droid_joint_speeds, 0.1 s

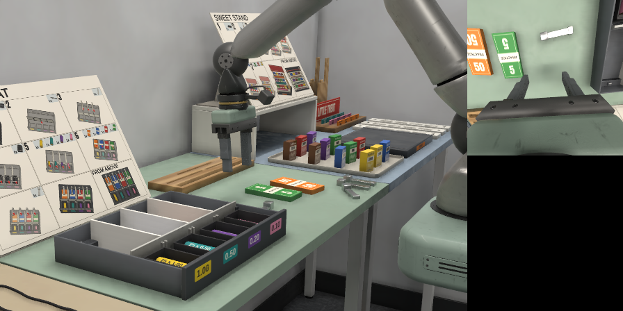R joints -5 29 8 102 -3 55 16, 520 107 88, -10 1 -99, 3 100 0, 68. Torso joints 449. Base. Camera -153 1290 415, 49 -84 -22, -86 -50 2

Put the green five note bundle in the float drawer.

[0.37, 0.00, -0.08, 0.13, 0.00, -0.03, -0.46, 0.38, 0.000, 0.000, 0.000, 0.00]
